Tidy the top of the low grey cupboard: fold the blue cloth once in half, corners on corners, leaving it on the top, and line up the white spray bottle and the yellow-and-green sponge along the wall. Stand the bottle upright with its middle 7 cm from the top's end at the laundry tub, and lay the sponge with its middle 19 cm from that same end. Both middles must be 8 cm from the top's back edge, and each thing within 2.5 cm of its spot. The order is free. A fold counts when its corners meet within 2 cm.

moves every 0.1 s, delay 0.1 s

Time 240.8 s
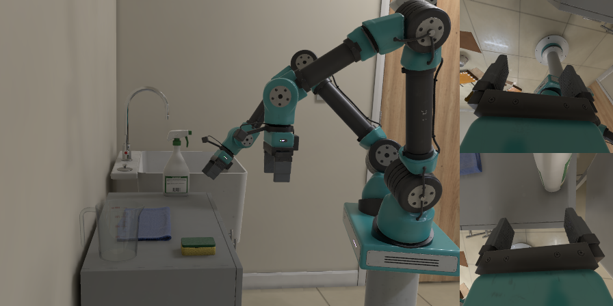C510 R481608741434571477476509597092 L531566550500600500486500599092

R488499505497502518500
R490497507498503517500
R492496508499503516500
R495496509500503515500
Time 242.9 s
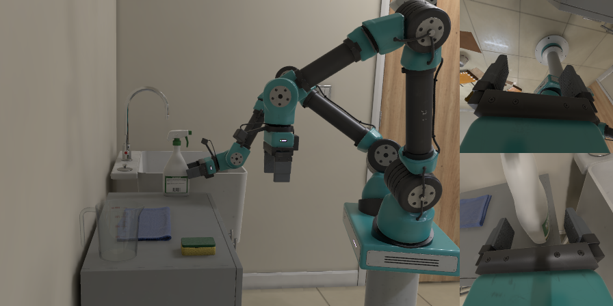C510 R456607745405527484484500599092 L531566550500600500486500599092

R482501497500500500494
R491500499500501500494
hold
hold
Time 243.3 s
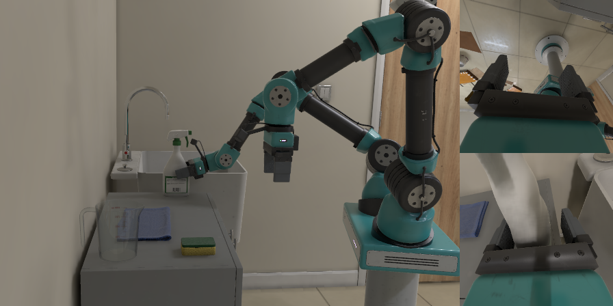C510 R450607744405527485484500599080 L531566550500600500486500599092

R500500500500500500494
hold
R500500500500500500494
hold
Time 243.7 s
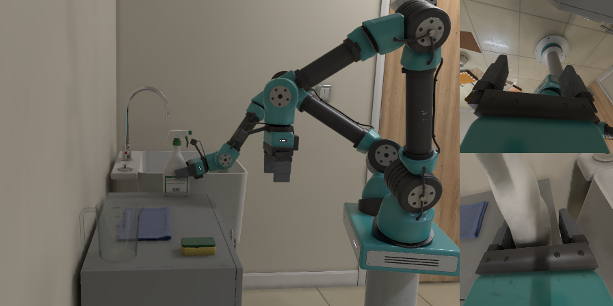C510 R450607744405527485484500599069 L531566550500600500486500599092

R500500500500500500494
hold
R500500500500500500494
hold
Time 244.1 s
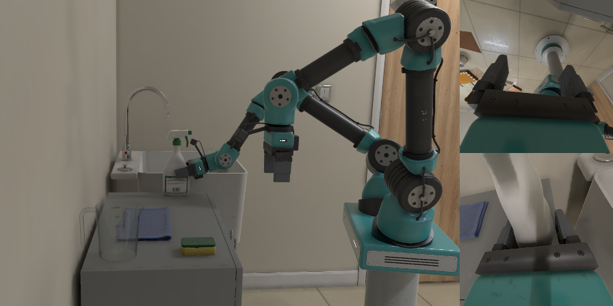C510 R450607744405527485484500599062 L531566550500600500486500599092

R500500500500500500494
hold
R500499500
R498494500
R496488499
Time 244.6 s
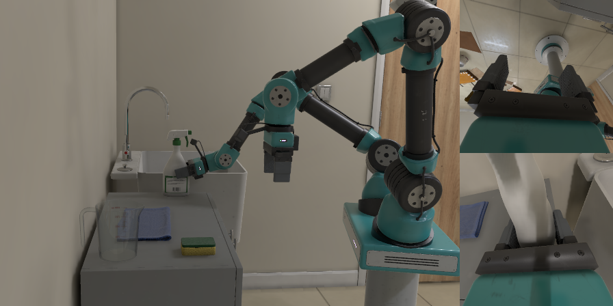C510 R450607744405528485484500599056 L531566550500600500486500599092

R495484499
R497485499
R498490500
hold
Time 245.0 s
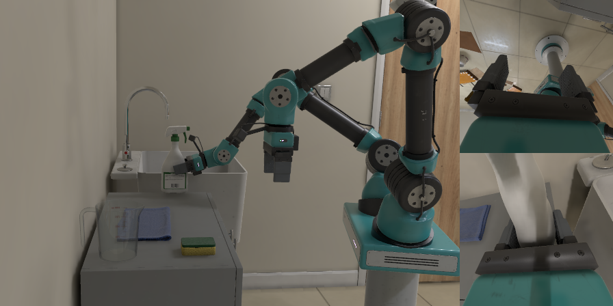C510 R448602744405528485484500599056 L531566550500600500486500599092

hold
hold
R489498497500500501500
R477498494
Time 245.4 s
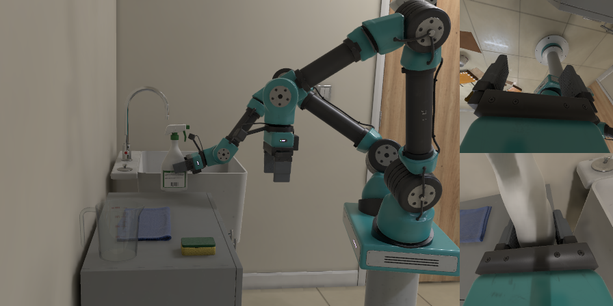C510 R446602744405528485484500599056 L531566550500600500486500599092

R463499489
R455498487
R448498485
R447497486500501502500
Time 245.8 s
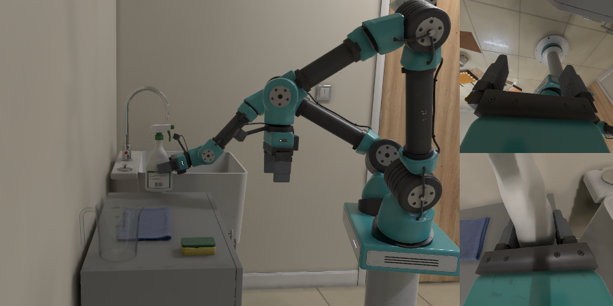C510 R430602740405528485484500599056 L531566550500600500486500599092

R448498485
R450499485
R463506489
R478513493
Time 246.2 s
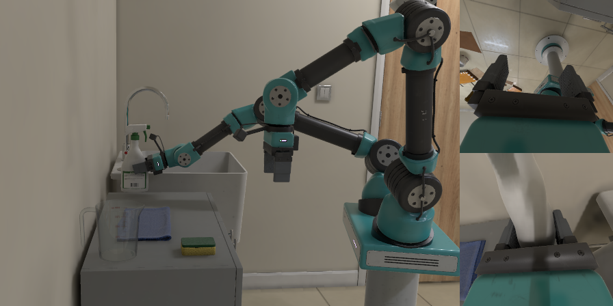C510 R406603734405527485485500599056 L531567550500600500486500599092

R490514498
R497511499500501500528
R499506500
R500504500500500500500
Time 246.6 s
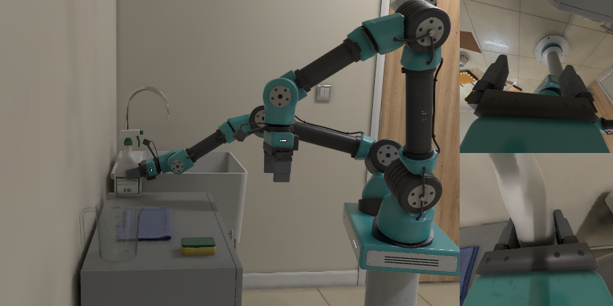C510 R403607733405527486486500599067 L531566550500600500486500599092

hold
hold
hold
R503500500
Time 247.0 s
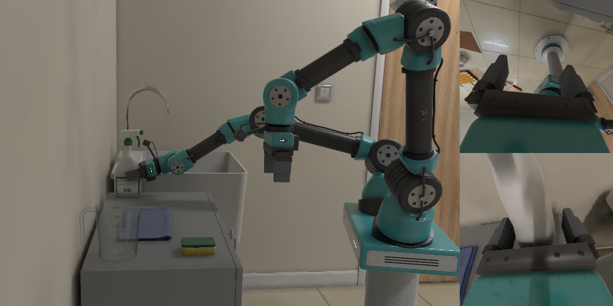C510 R403608733405527486486500599084 L531566550500600500486500599092

R514499502
R527496504
R540493505
R548490502500500500503
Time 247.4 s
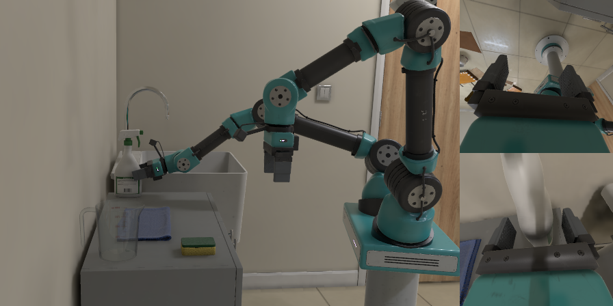C510 R414606734405526486486500599084 L531567550500600500486500599092

R551485497
R549482491500499499504
R547480488
R546480487
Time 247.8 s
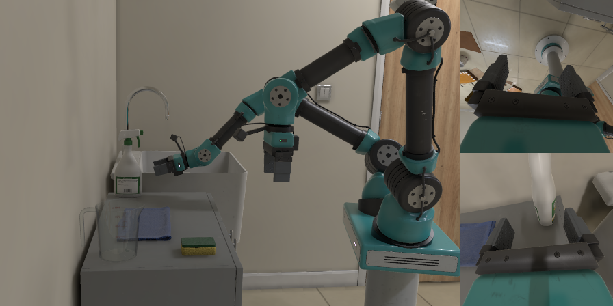C510 R433600732405527486485500599091 L531566550500600500486500599092

R537484489500500500500
R526488491
R513494495
hold
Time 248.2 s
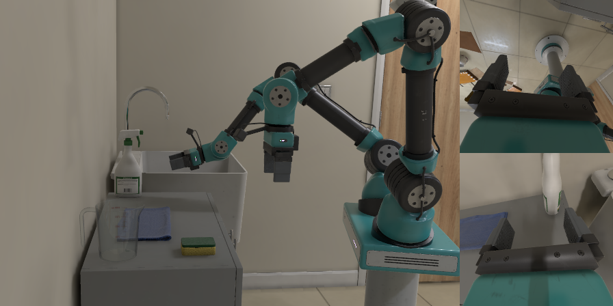C510 R447593727405527486485500599091 L531566550500600500486500599092

hold
R500500500
hold
R500500498
R499501493499498499500
R499502484497497497500
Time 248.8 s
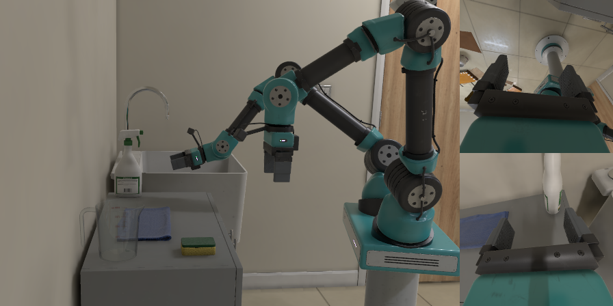C510 R447594726405527485485500599091 L531566550500600500486500599092

R500503476496495496500
R500504468496493495500
R501506462495492493500
R502507454494491491500
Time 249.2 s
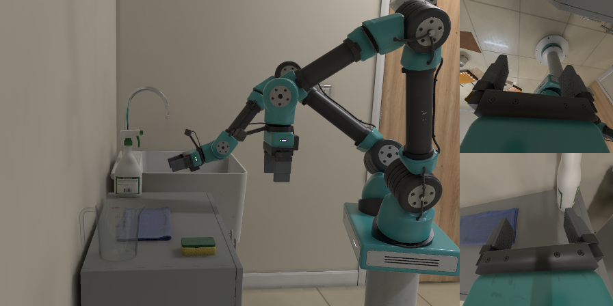C510 R447595717408531477478506597091 L531566550500600500486500599092

R504509448494491490500
R507510443495490488500
R511510441496490487500
R514511438496490485500
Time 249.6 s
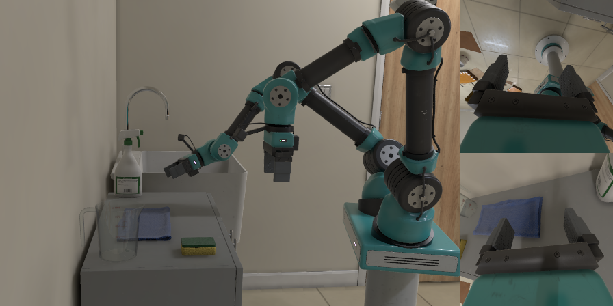C510 R449599692419543460466520592091 L531566550500600500486500599092

R517513436498491484500
R520513437500492484500
R523514438502493483500
R525514440504494483500
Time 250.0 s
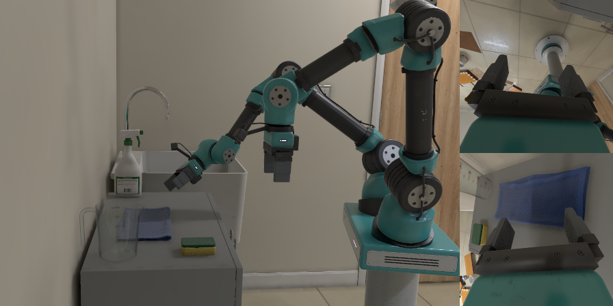C510 R455604667435557451461530587091 L531566550500600500486500599092

R527513443505496485500
R528513446507498487500
R529512448509500488500
R528511453510502490500
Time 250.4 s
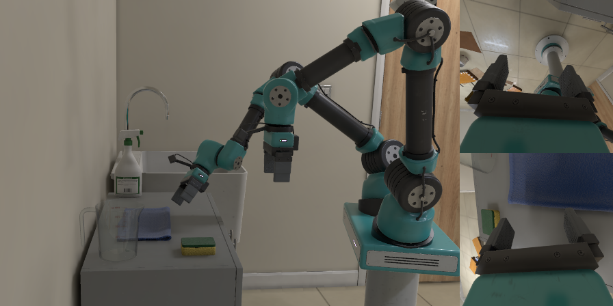C510 R465610642453574452463533587091 L531566550500600500486500599092

R526508457510503493500
R525507460511503496500
R524505463511504499500
R522503465509506501500
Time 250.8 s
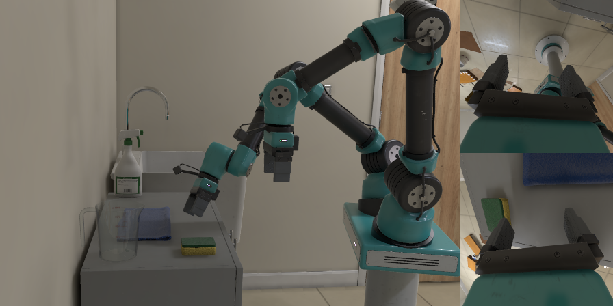C510 R478614620461587469471520593091 L531566550500600500486500599092

R520502467508506502500
R518500470507505504500
R516498472506505505500
R514498475504504506500
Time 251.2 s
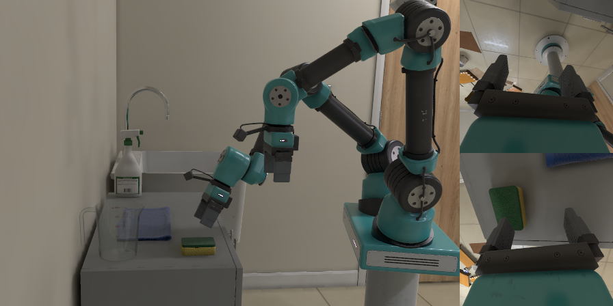C510 R486614606455588483479508597091 L531566550500600500486500599092

R512497477503504506500
R511497481502504505500
R510497483502503505500
R507498487501502504500
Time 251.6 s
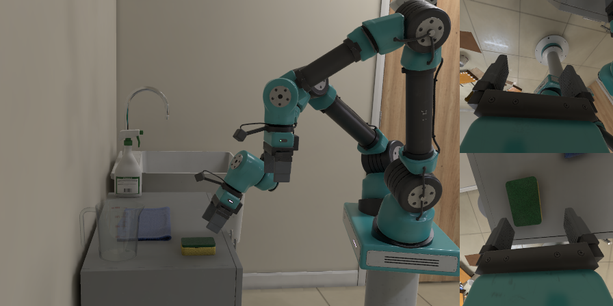C510 R491613596447584490484502599091 L531566550500600500486500599092

R505498490500501503500
R503498495500501502500
hold
hold
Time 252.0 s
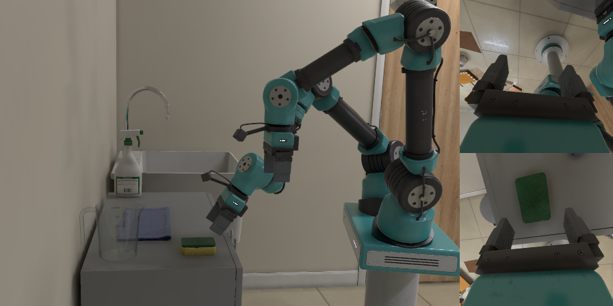C510 R493612592443582492486500599091 L531566550500600500486500599092

hold
hold
R496506499
R491512498500500500497
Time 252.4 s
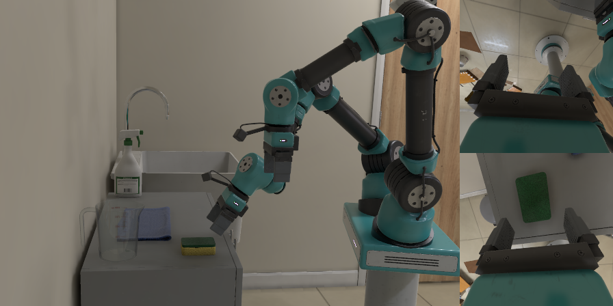C510 R492613592443582492486500599091 L531566550500600500486500599092

R488518498
R486521498
R485521498500499501500
R487520498500499501491
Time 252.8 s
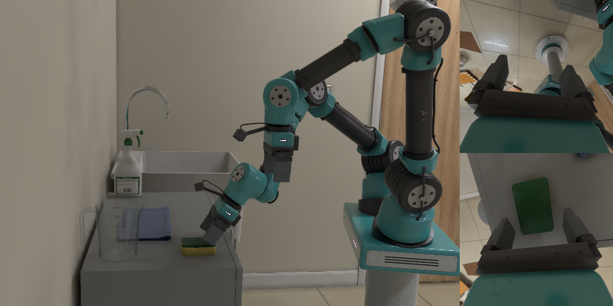C510 R486622591443582492486500599088 L531566550500600500486500599092

R490516498
R492511499
R496505499
hold
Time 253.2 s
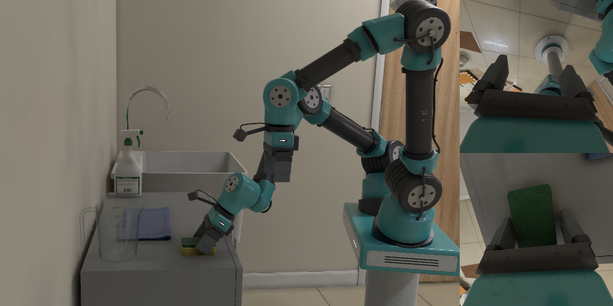C510 R483627591443582492485500599079 L531566550500600500486500599092

hold
R500500500500500500472
hold
hold
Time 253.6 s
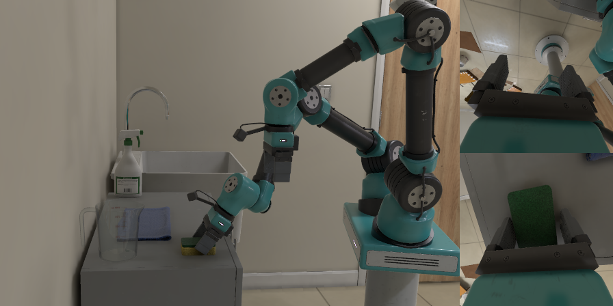C510 R483627591443582492485500599069 L531566550500600500486500599092

hold
hold
R500501500500500500496
hold
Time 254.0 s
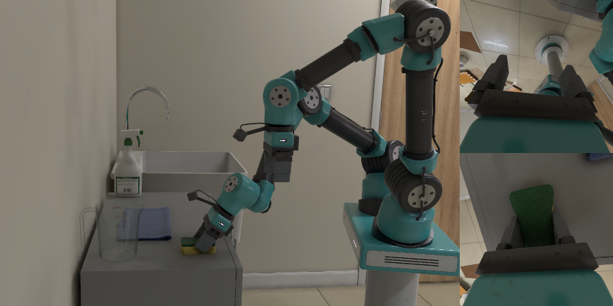C510 R483627591443582492485500599051 L531566550500600500486500599092

hold
R500499501
R499491502
R497483503
R497479503
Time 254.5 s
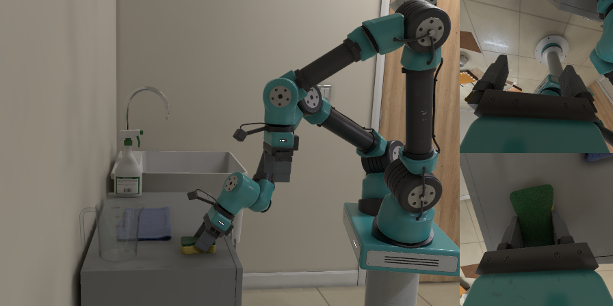C510 R482624592443582492485500599050 L531566550500600500486500599092

R498483503
R499490502
hold
hold
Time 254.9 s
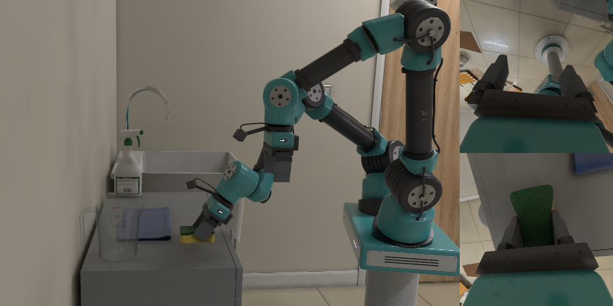C510 R482618593443582491485500599050 L531566550500600500486500599092

R492498512
R484495525
R476493537
R472492543
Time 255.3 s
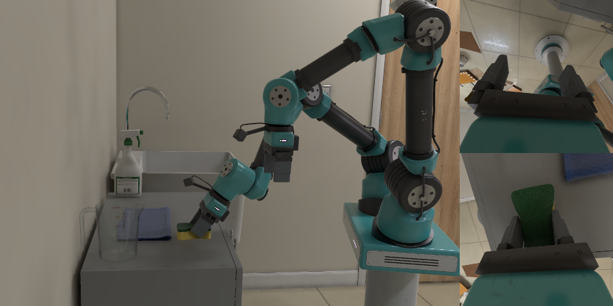C510 R477617600443582492485500599050 L531566550500600500486500599092

R470492547
R470492547
R470494547
R470496546
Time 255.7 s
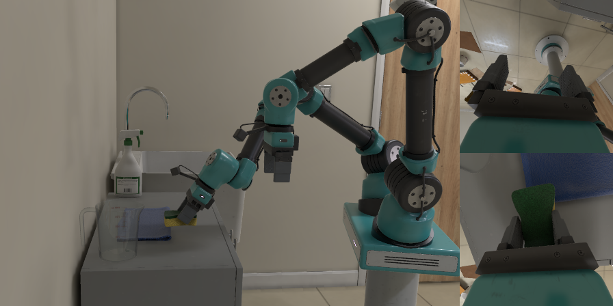C510 R466614618443582492485500599050 L531566550500600500486500599092

R470498547
R469500547
R469501547
R470502547
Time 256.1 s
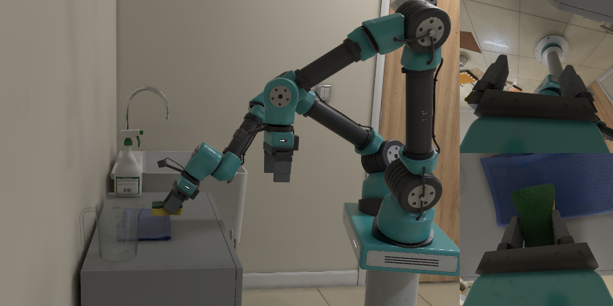C510 R452613641443582492485500599050 L531566550500600500486500599092

R470502547
R470503547
R470503547
R470502546
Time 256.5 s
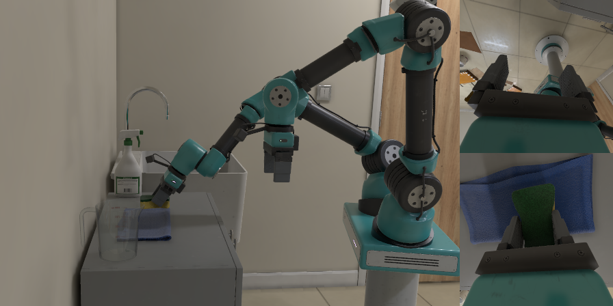C510 R439614662443582492485500599050 L531566550500600500486500599092

R470502546
R470502547
R470503546500500499500
R469503546
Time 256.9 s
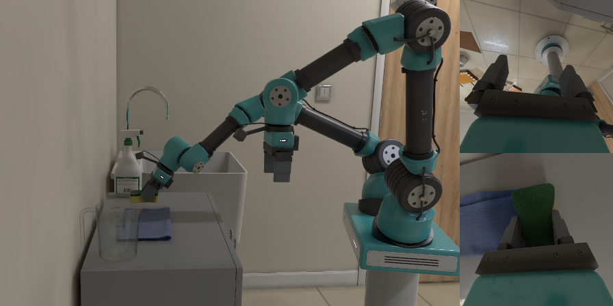C510 R427615683443582492485500599050 L531566550500600500486500599092

R470506543
R470510539
R475517526
R480524513
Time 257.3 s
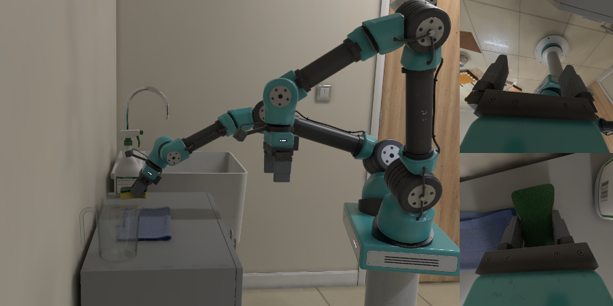C510 R416617700444582491485500599050 L531566550500600500486500599092

R486523504
R492517501500500501530
R497508501
hold
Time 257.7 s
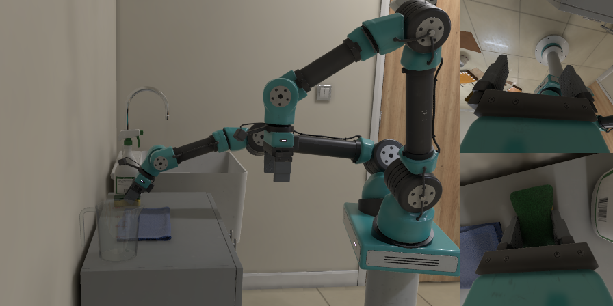C510 R409626704443582491485500599057 L531566550500600500486500599092

hold
hold
hold
R500499500
R505491501
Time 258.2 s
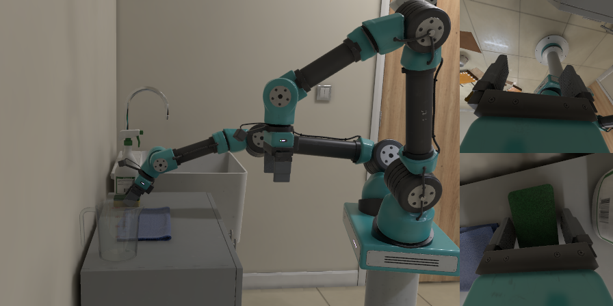C510 R409627704443582491485500599080 L531566550500600500486500599092

R512482502
R521471503500501499500
R529466503501500497505
R534463502501500495500
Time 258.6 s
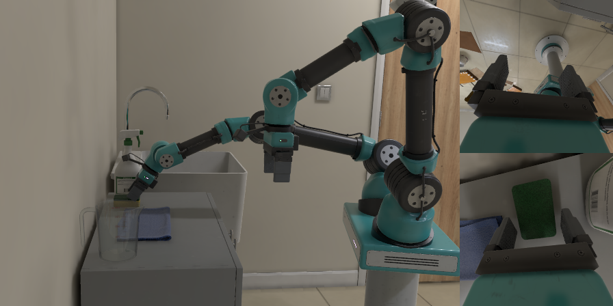C510 R416618705444582492486500599080 L531566550500600500486500599092

R537466501501500494506
R537468500501500493500
R538467501501500492503
R538468500501500492500
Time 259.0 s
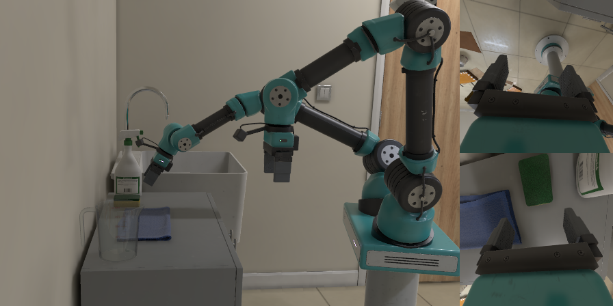C510 R430605705450586493486500599089 L531566550500600500486500599092

R536470499501500492500
R529476499501500493500
R520483500501500495500
R510491500
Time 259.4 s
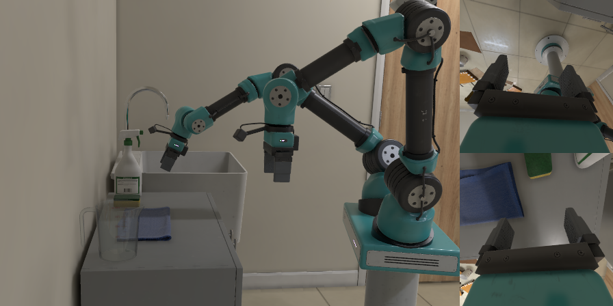C510 R446592704460591495486500599092 L531566550500600500486500599092

hold
R500500500
hold
hold
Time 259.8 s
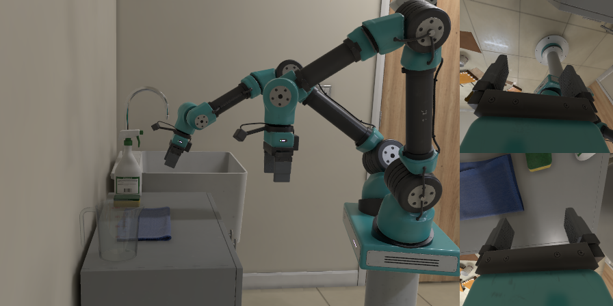C510 R448590704461592495486500599092 L531566550500600500486500599092

R500500500
hold
hold
hold
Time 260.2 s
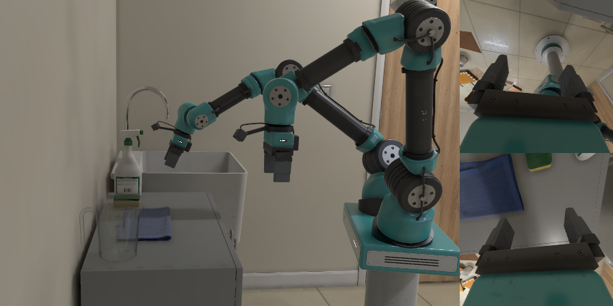C510 R448590704461592495486500599092 L531566550500600500486500599092

hold
hold
hold
hold
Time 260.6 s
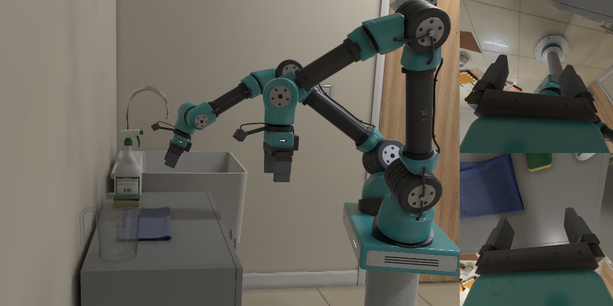C510 R448590704461592495486500599092 L531566550500600500486500599092

done
